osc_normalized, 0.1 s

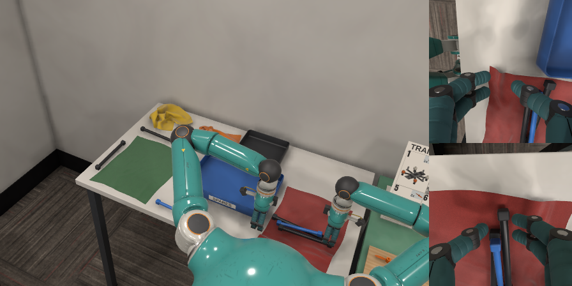R 419 -123 45, 0 0 -100, -100 -1 0, 30, tips 0 -24 146, 12 22 147, -12 23 147. L 342 107 80, 0 0 -100, 100 1 0, 26, tips 0 22 145, 12 -21 147, -12 -21 147. Base. Camera -567 -84 1163, 71 29 -64, 42 -91 5

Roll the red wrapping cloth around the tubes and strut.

[-0.004, -0.011, -0.018, 0.000, 0.000, 0.000, 0.52, 0.000, 0.000, 0.000, 0.000, 0.000, 0.000, 0.000, 0.000, 0.000, 0.000, 0.000, 0.000, 0.000, 0.000, 0.000, 0.59, 0.000, 0.000, 0.000, 0.000, 0.000, 0.000, 0.000, 0.000, 0.000, 0.000, 0.000, 0.000]
